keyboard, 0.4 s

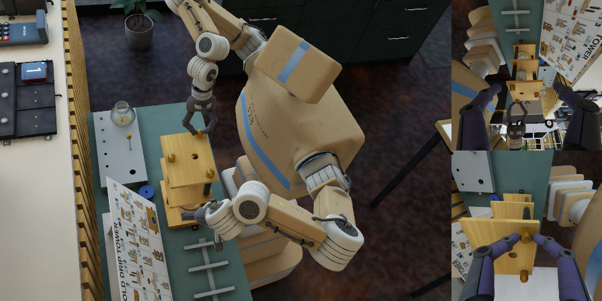R 62 1120 808, 5 98 -19, 97 0 25, 21, tips 0 -20 145, 0 18 146. L 79 1039 490, -13 86 49, -97 0 -25, 90, tips 0 54 146, 0 -53 147. Base. Camera 1436, 11 83 55, 99 -13 0

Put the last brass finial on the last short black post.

R> r6 z2 index 0 1 0
